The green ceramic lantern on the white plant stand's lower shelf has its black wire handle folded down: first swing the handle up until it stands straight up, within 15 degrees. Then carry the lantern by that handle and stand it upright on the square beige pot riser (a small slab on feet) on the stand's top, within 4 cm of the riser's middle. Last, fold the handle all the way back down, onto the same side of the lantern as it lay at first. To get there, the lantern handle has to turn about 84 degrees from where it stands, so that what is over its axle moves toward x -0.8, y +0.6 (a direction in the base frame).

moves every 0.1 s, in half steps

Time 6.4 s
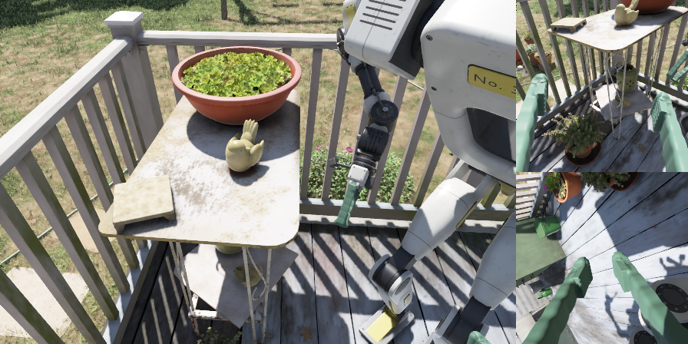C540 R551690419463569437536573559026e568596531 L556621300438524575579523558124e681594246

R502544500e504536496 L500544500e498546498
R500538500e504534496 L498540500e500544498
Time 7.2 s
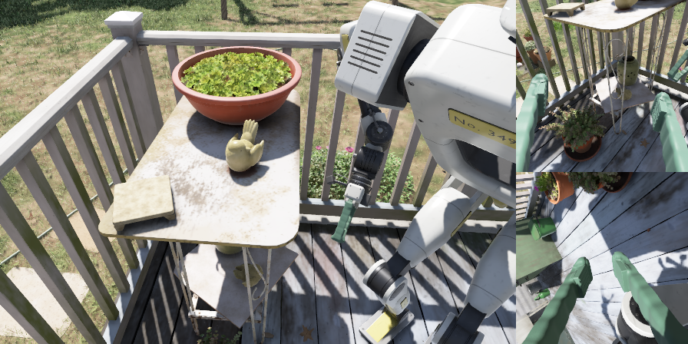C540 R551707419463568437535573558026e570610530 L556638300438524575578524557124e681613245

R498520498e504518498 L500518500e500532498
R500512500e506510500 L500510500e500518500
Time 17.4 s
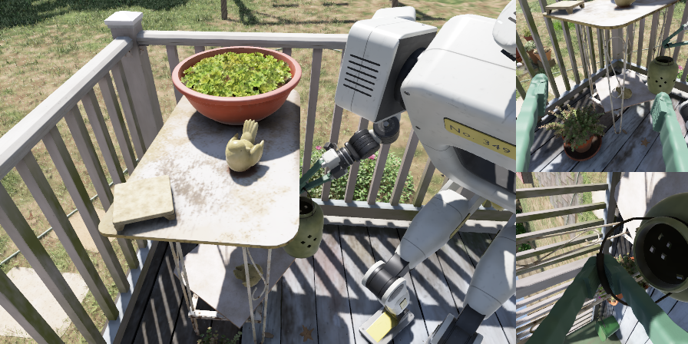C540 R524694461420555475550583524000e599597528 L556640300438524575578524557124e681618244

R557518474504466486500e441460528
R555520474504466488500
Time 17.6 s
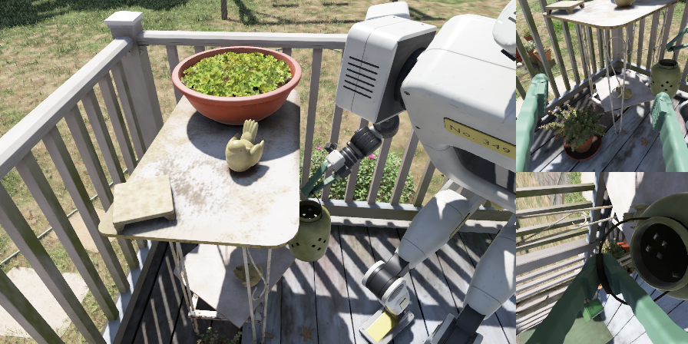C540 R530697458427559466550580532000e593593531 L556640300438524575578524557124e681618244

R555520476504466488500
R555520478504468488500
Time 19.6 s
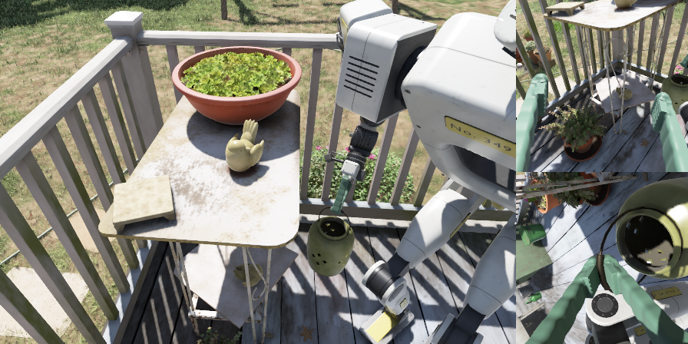C540 R554707449464571440536570561000e568589536 L555639300438524575578524557124e681617245

R500470502e508470506 L502474500e500476506
R500464502e508464506 L500466500e498468506
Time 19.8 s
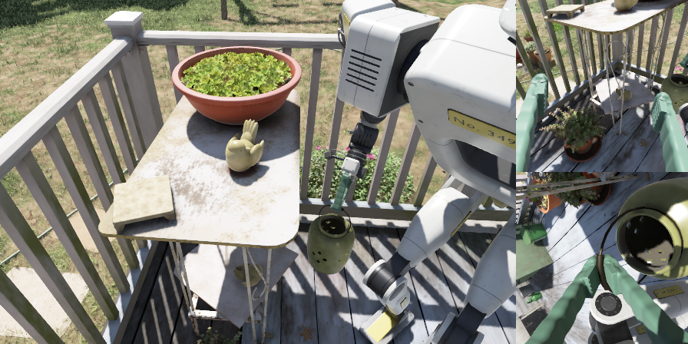C540 R554704449464571440536570561000e569586536 L556635300438524575578524557124e681615245

R500456500e508460506 L500460498e498462506
R500450500e506454508 L500456500e500460506
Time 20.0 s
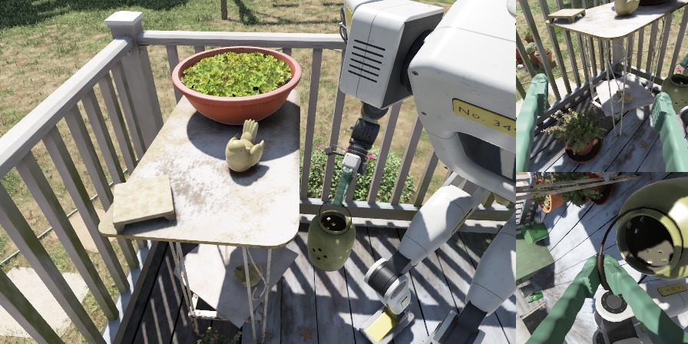C540 R553699448464571440536570561000e570582537 L556630300438524575578524557124e681611246

R502444500e504450508 L502450500e500458504
R502448500e504452508 L502452500e500458504
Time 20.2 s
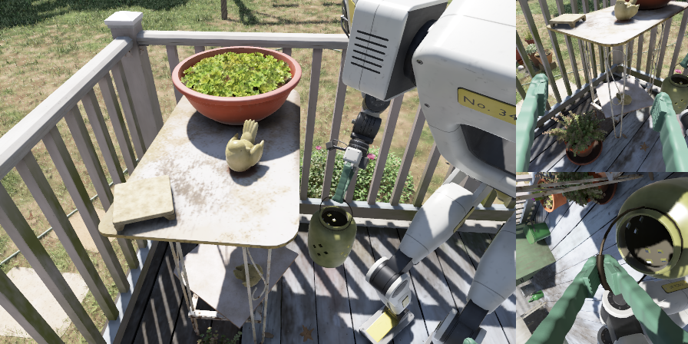C540 R554694449464571440536570562000e570577538 L556626300438524575578524557124e681606247

R502446502e504450508 L500456500e500460504
R500450502e504454506 L500460500e498462504
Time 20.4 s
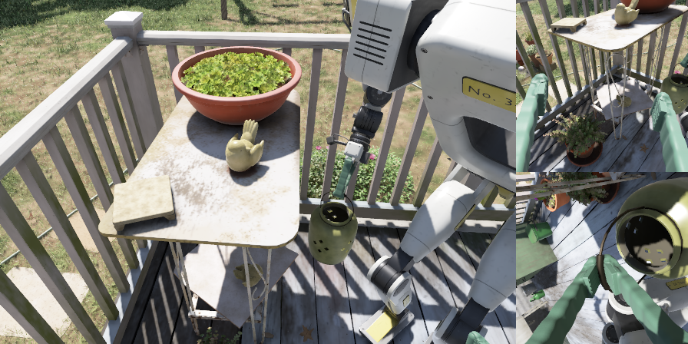C540 R554689449464571440536570561000e571572538 L556621300438524575578524557124e681602247

R500454502e504458506 L500460498e500462504
R500458500e506462506 L500462500e500462504
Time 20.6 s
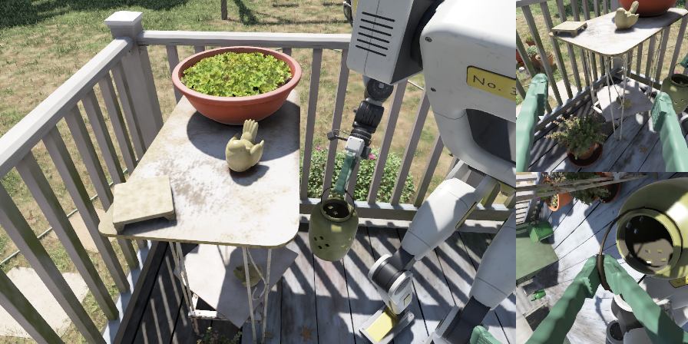C540 R553685449464571440536570561000e571568539 L556616300438524575578524557124e681597247

R502456500e504462506 L500462500e500462504
R500454500e504458506 L500458500e500460504
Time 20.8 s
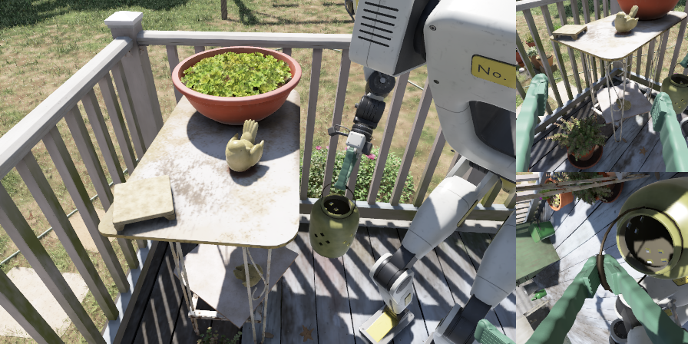C540 R554679449464571440536570561000e572564539 L556611300438524575578524557124e681593248

R500452500e504456506 L500456498e500458502
R500454500498500502500e504458504 L500460498e500460502
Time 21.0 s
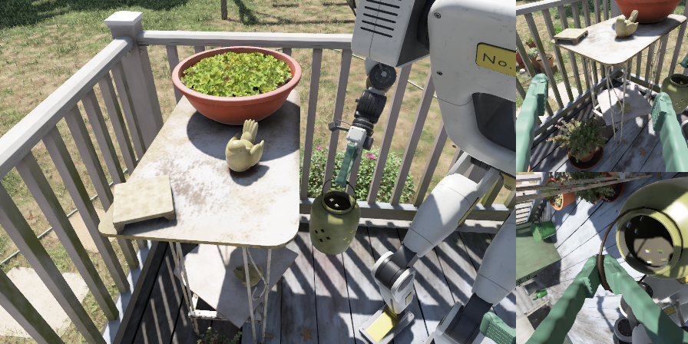C540 R553674448464571440536570561000e572559540 L556606300438524575578524557124e681588248

R502456500e502460504 L500462500e500462504
R502454502e502458504 L502458500e500460504
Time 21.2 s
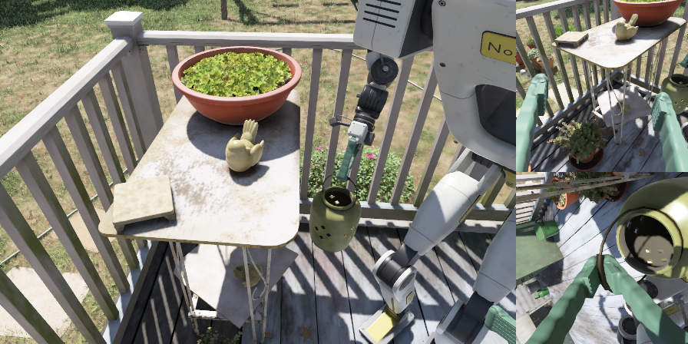C540 R553670448464571439536571561000e572556540 L555601300438524575578524557124e681584248

R500456502e504456504 L502458500498500502500e500458502
R500456500e504458504 L500460500e500460502
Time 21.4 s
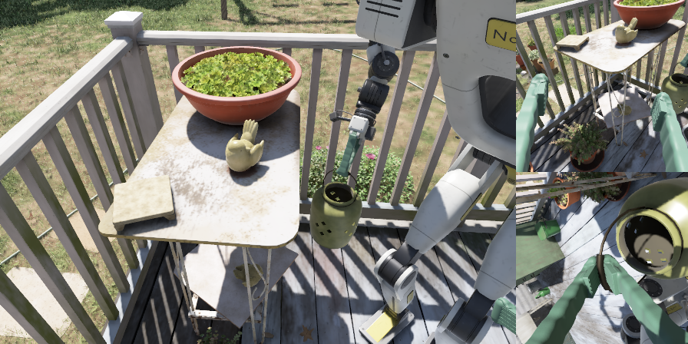C540 R553666449464571439536571561000e573551541 L556597300438524575578525557124e681580249

R502454500e502456504 L500458498500500500500e498460502
R502454500e502456504 L500458498e498460502
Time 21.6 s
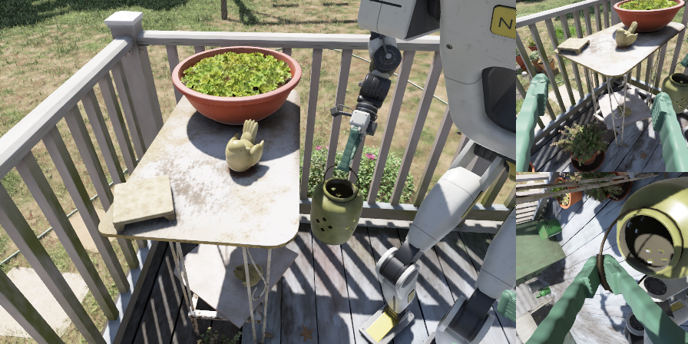C540 R553661448464571439536571561000e573547541 L556592299438524575578525557124e681575249

R500456500e504458504 L500460500e500460502
R500458500e504460504 L500462500e500462502
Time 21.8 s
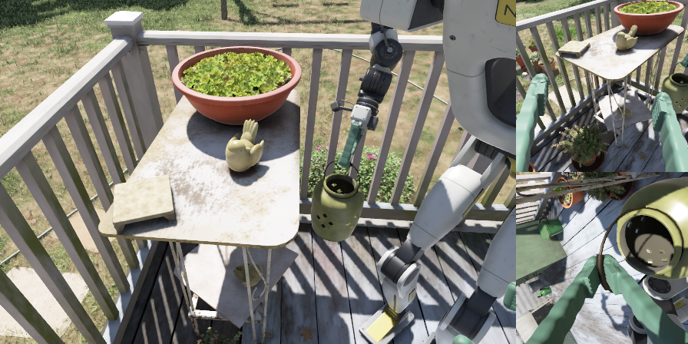C540 R553657448464571439536571561000e574543542 L555588300438524575578525557124e681571249

R500458500e504460504 L500462500e500462504
R500454500e504458506 L502458500e500458504
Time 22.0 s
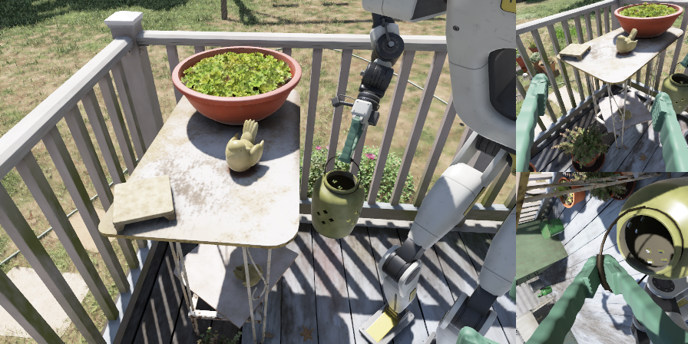C540 R553652448464571439536571561000e574539542 L555583299438524575578525557124e681567250

R500452500e504456506 L502456500e500454504
R502448500e504454506 L500454500e500452504
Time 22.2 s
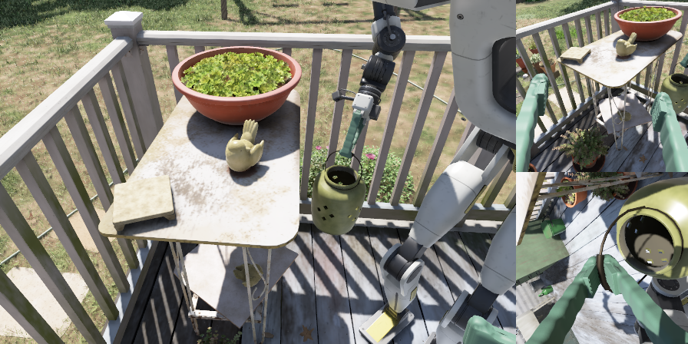C540 R553647448464571439536571561000e575535543 L556578300438524575578525557124e681562250

R502450500e506454506 L500456500e500452504
R500454500e506458506 L500458498e500454504
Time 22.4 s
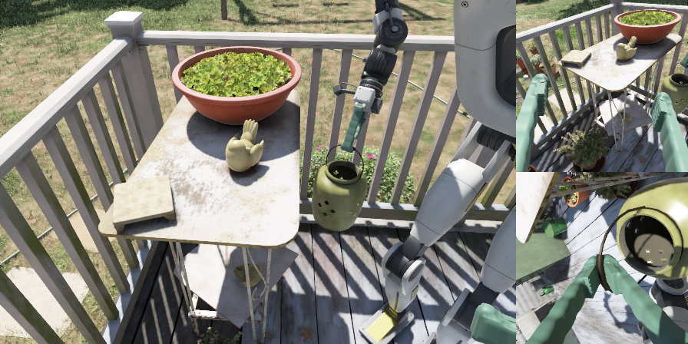C540 R553642448464571439536571561000e575530543 L555574300438524575578525557124e680556250

R500458500e506462506 L502460498e500456506
R502454500e506460508 L502458500e500454506
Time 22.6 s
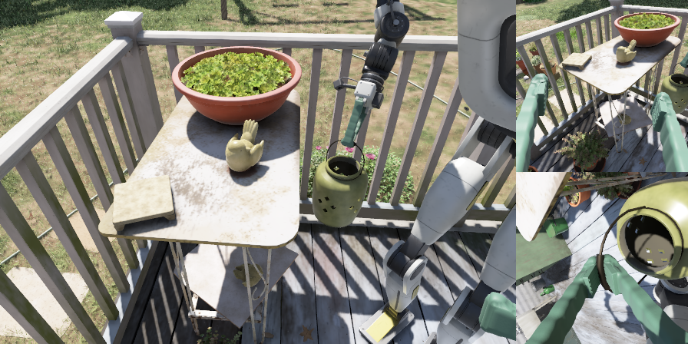C540 R553639448463571439536571561000e576526544 L555570299438524575578525557124e680551251

R502454502e508458508 L500458500e500452506
R502454502e508460508 L500460500e500452506
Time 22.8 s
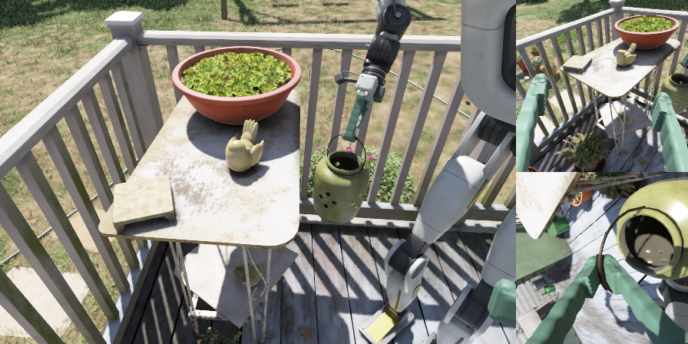C540 R553633448464571439536571561000e577522545 L555564299438524575578525557124e680546252

R500458502e508464510 L502462500e500454508
R500458500e510466510 L502464500e500454510
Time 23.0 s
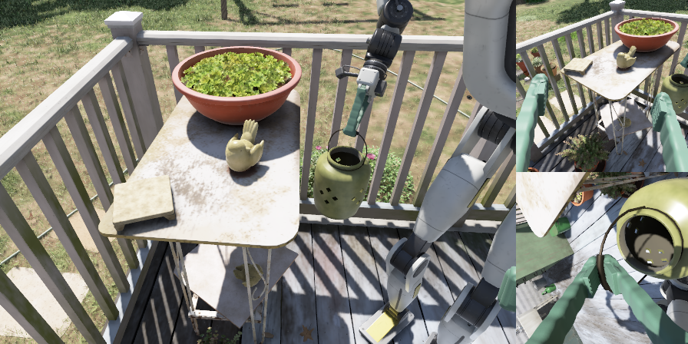C540 R553629448464571439536571561000e578519546 L556560299438524575578525557124e680541252

R502460502e512468510 L500468500e498452512
R504466502e514472512 L500474500e498452514
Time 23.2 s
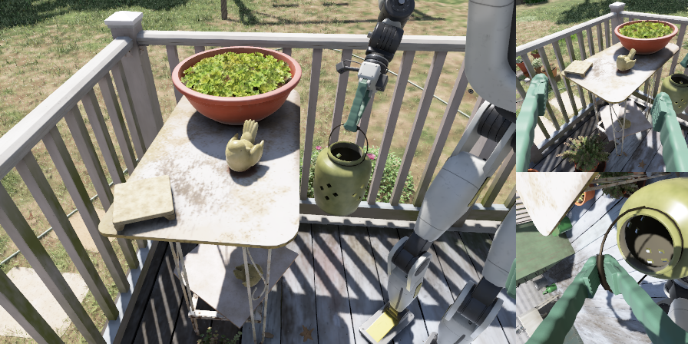C540 R553626448463571439536571561000e579515547 L555557300438524575578525557124e680536254

R504474504e512478510 L502482500e500462512
R504482504502500500500e508488506 L502492500e500478506
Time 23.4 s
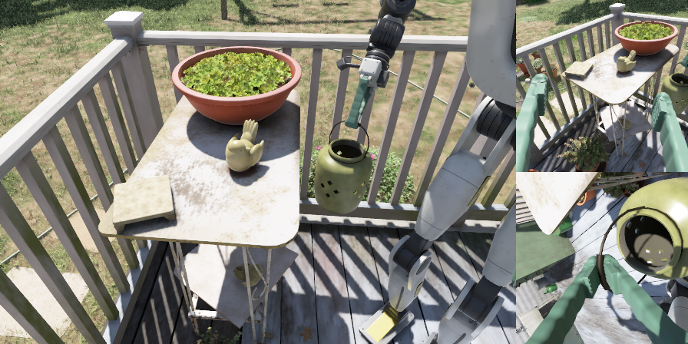C540 R553624449464571439536571561000e581514548 L556555299438524575578525557124e680531255

R504490504502500498500e502488504 L502502500502500498500
hold
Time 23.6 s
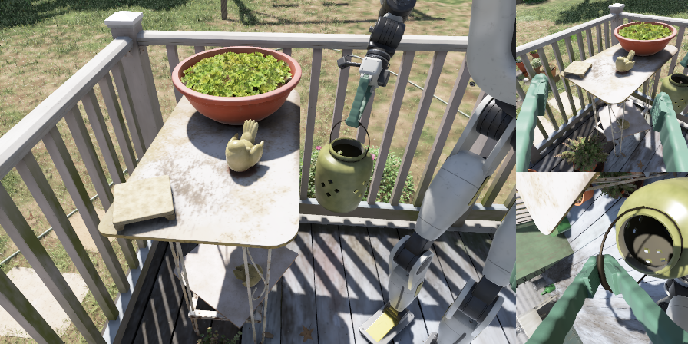C540 R554623449464572440537570562000e581513548 L556556300438524575579523557124e680530256

R502492500 L500496498
hold
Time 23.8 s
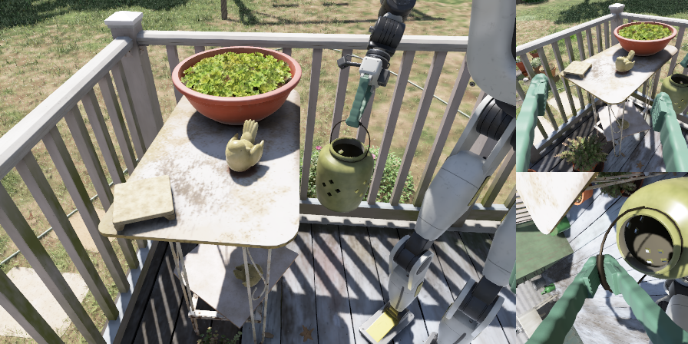C540 R554623449464572440537570562000e581513548 L556556300438524575579523557124e680531256

hold
E655500
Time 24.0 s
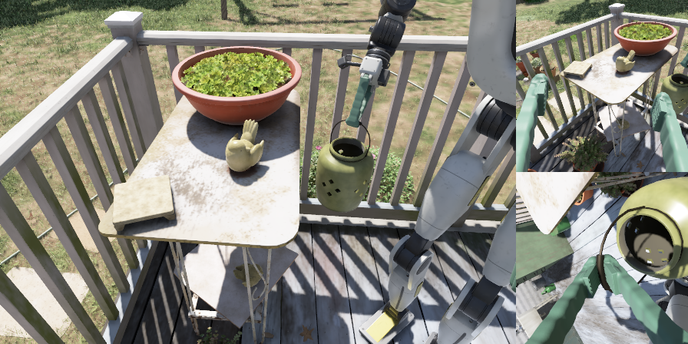C540 R554623449464572440537570562000e581513548 L556556300438524575578524557124e680530256

hold
hold
